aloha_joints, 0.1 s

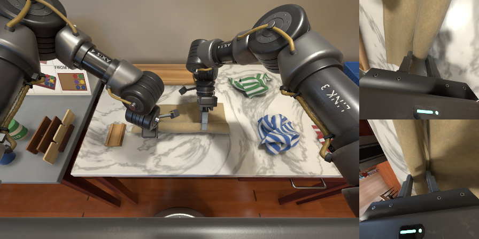R joints 97 -5 -137 63 -66 60 -117, 482 -93 852, -60 0 -80, 80 -1 -60, 34. L joints 101 6 -123 121 -65 -29 112, 478 98 849, 41 0 -91, -91 0 -41, 35. Torso joints 705. Base. Head 0 54. Camera 123 0 1391, 58 0 -81, 0 -100 0
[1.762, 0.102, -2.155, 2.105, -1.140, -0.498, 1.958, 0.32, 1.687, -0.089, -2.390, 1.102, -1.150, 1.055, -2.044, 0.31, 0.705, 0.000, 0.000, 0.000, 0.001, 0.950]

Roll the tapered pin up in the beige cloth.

[1.762, 0.100, -2.155, 2.104, -1.140, -0.498, 1.960, 0.29, 1.714, -0.043, -2.321, 1.176, -1.153, 0.967, -1.997, 0.51, 0.706, 0.000, 0.000, 0.000, 0.004, 0.950]
